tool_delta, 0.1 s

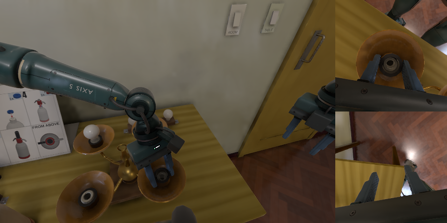R 353 313 257, 0 100 1, 57 1 -82, 54. L -15 384 200, 20 94 -28, -83 1 -56, 43. Base. Camera 528, 0 63 77, 100 0 0

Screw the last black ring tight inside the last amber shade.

R500500500 L498500504500500500498 B500500500
